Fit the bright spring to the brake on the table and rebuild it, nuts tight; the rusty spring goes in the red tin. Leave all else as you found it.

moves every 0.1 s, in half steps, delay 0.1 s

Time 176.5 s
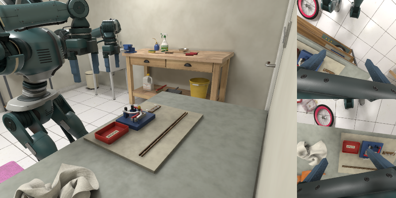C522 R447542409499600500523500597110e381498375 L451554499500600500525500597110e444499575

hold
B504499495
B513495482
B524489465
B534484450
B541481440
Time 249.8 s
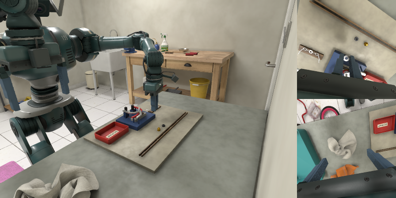C522 R438542356499600500554500584110e364498345 L508588432499600500467500406016e492518506

L513572500e498532484
L503546500
L500522500
L498510501502500499500
hold
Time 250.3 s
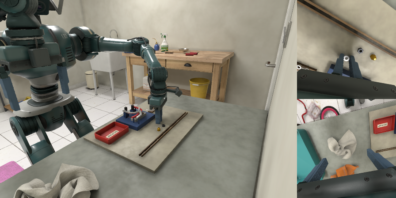C522 R437542356500600500554500584110e364497345 L510601432500600500466500406016e491525502

hold
L500504500
L500502500500500500510
hold
hold
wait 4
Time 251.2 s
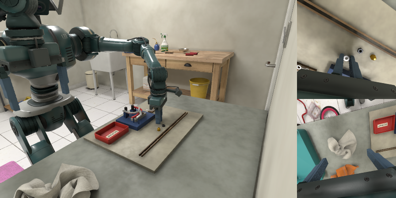C522 R437542356500600500554500584110e364497345 L511601432500600500466500406020e491525502

hold
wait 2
L498496497
L496484498500498500494
L492452499501492502500
L479424499500488503500
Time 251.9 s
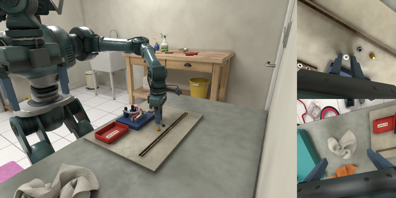C522 R437542355499600500554500584110e364497345 L510599432500600500468500405020e491524502

L448418495498486501500
L418428495500486500500
L400454494501486502500
L397480494501486502500
L418494495501486502500
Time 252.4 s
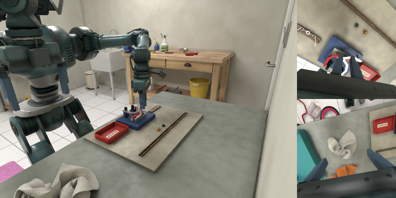C522 R437542356499600500554500584110e364497345 L491581431499600500480500402019e492515506

L445500497500488503500
L473502498500492503500
L492502499
L500500500500500500500
hold
L500504500
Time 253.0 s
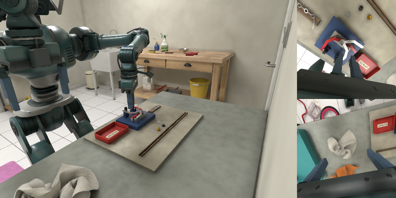C522 R437542356499600500554500584110e364497345 L481581431499600500488499401019e492514505

L500518500502502499500
L500534500500506497500
L500534500
L500526503
L498514501
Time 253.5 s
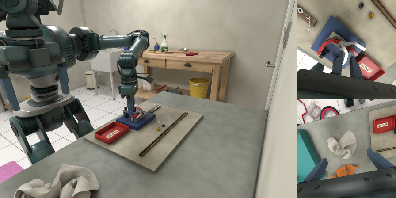C522 R437542356499600500554500584110e364497345 L480587431500600500485500401019e492517504

L500504500
hold
L500500500500500500481
hold
hold
hold
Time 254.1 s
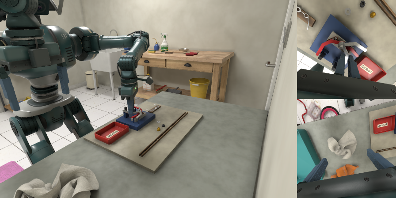C522 R437542356499600500554500584110e364497345 L480588431500600500485500401008e492518504

hold
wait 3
L500496500
L501490502e500488503
L501476502
L498466501
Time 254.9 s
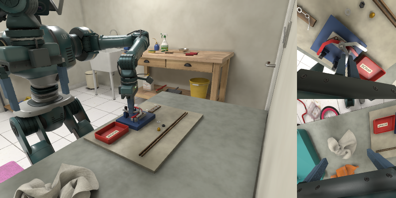C522 R437542356499600500554500584110e364497345 L480587431500600500485499401007e492516504

L498464501
L504468502
L530472512502500503500
L558478526504498505500
L583490539504498505500
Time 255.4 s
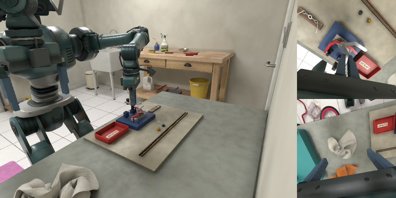C522 R437542356500600500554500584110e364497345 L483579432499600500485500401007e492512506

L598502546504498505500
L602514547504498505500
L601524546504498505500
L595540545504498505500
L586556540504498505500
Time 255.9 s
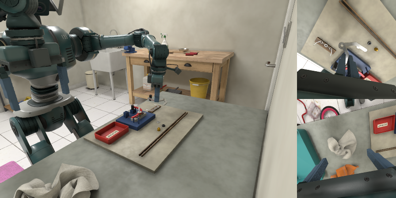C522 R437542356500600500554500584110e364497345 L511581445493600504487503401007e492515514

L563570530504500505500
L537576519502500503500
L516562508503500500500
L506538501e499512486
L500520497
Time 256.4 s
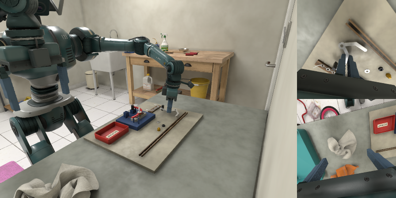C522 R438542356499600500554500584110e364497345 L524598451489599507488506401007e492525510

L499510498
L498506501
hold
hold
L498504501
L498502501500500500512
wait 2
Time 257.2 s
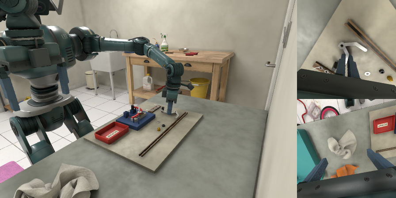C522 R437542356499600500554500584110e364497345 L524600450490599507488506401011e492525509

hold
hold
hold
L500484500
L499466498500500500507
L488444494497504500500
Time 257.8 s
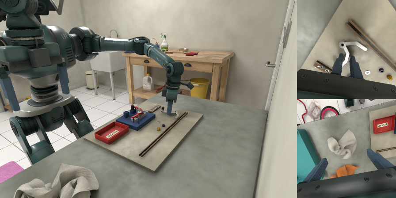C522 R438542356499600500554500584110e364497345 L524598451490599507488506401021e492525510

L473430485495510496500
L448434475496512495500
L425450465496510495500
L413470459496510495500
L409484457496512495500
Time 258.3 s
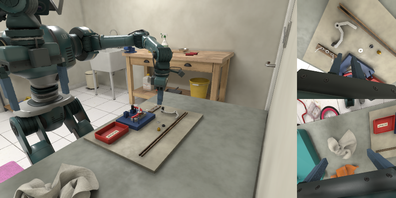C522 R437542356499600500554500584110e364497345 L510582444494600504479503402026e492517514

L413494459496512495500
L424498463496512495500
L444500473496512495500e499490478
L464502482496510498500
L483502491497506500500
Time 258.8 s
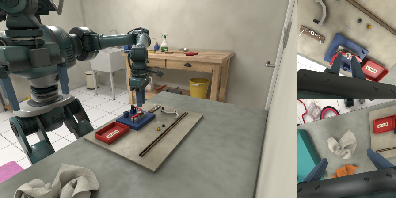C522 R437542356499600500554500584110e364497345 L490581435500600501468501405026e492514509

hold
hold
L500500500500500500500
L501504502
L503524500
L503542500
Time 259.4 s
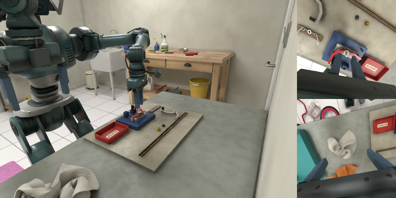C522 R437542356499600500554500584110e364497345 L489582434500600500467500406026e492514509

L500540500
L500524500
L500512500
hold
L500502500500500500483
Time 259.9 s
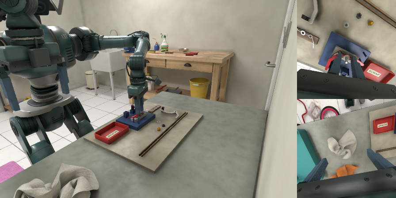C522 R437542356500600500554500584110e364497345 L489589434500600500467500406026e492518508

hold
hold
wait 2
L501502502502500499493
hold
hold
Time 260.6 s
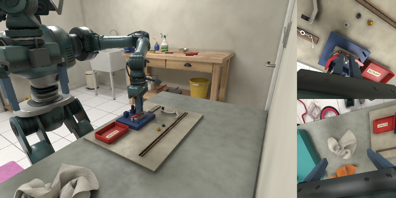C522 R437542356499600500554500584110e364497345 L489589434500600500467500406016e492518508

L501498502
L501490502
L500474500
L500462500
L500462500
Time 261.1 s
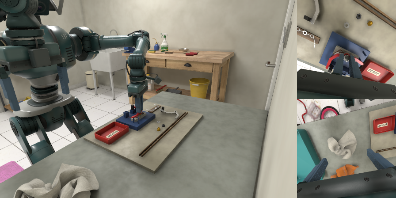C522 R437542356499600500554500584110e364497345 L489586434500600500467500406016e492516508

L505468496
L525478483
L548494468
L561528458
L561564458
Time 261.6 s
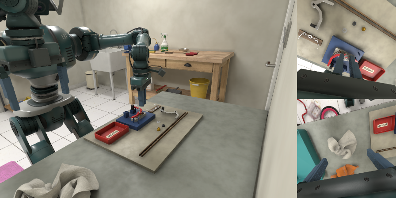C522 R437542356500600500554500584110e364497345 L495579431500600501467500406016e492514505

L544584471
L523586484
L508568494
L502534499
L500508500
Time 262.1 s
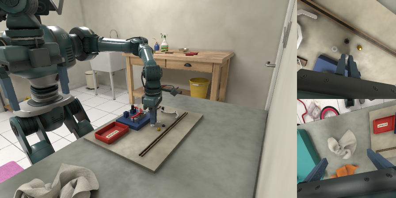C522 R438542356499600500554500584110e364497345 L504599424500600501467501406008e490525495

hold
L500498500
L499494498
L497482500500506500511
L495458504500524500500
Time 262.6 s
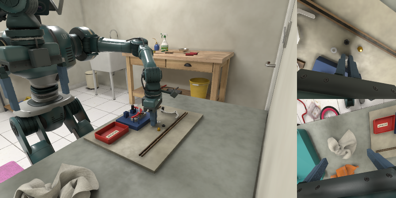C522 R437542356499600500554500584110e364497345 L504599424500600500467500406008e490525495

L490436513500542503500
L474424535500548503500
L458432557498548501500
L445456570498548501500
L445482570500548503500
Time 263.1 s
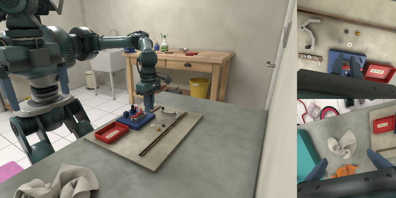C522 R437542356499600500554500584110e364497345 L499583431500600500436499423019e492517506

L457496553500548503500
L474500532501542502500
L489502516501524502500
hold
hold
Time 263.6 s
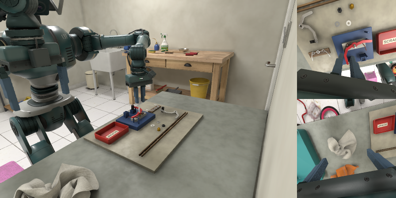C522 R437542356499600500554500584110e364497345 L489581443499600500412499453019e492516518

hold
L500526500500502497500
L502550499500504497500
L500546500
L500528500
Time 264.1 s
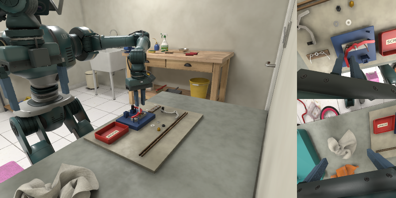C522 R437542356499600500554500584110e364497345 L489586443499600500411500454019e492518518

L499514498
hold
hold
L500500500499500498481
hold
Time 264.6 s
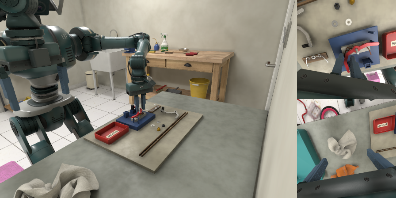C522 R437542356499600500554500584110e364497345 L489590443499600500411499454019e492520517

hold
hold
hold
hold
L500496500
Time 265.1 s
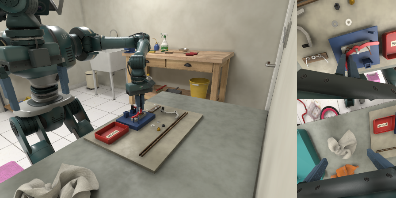C522 R437542356499600500554500584110e364497345 L489590443500600499411500454007e492520518

L498492501
Re500500500 L498482501e500484500
L500474500
L500470500
L500470500
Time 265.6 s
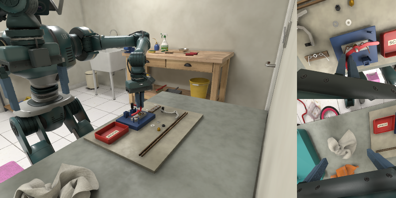C522 R437542356499600500554500584110e364497345 L489586443500600499411500454007e492517518

L500470500
L501470494501500502500
L503472465504500505500
L507478427506500508500
L511496396506500508500
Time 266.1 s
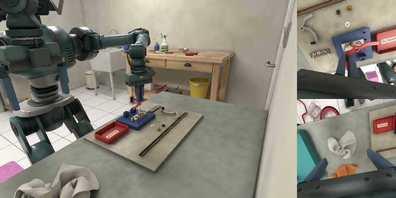C522 R437542356499600500554500584110e364497345 L490578440499600500411499454007e492514515

L510514381506500508500
L509536384506500508500
L511556396503500508500
L509576423503500508500
L505588451505500506500
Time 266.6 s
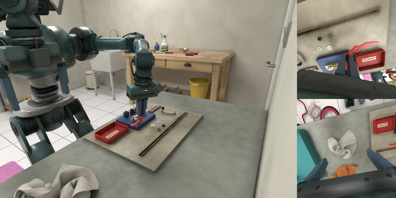C522 R437542356499600500554500584110e364497345 L492584411489599507411494454007e485520481

L503576475
L502552493
L504526502
hold
hold
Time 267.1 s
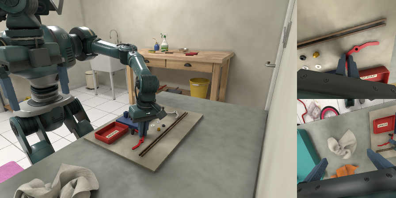C522 R437542356499600500554500584110e364497345 L493600404486599509412492454007e478530469

L500504500
hold
L500502500
L500502500500500500512
hold
L500500500
hold
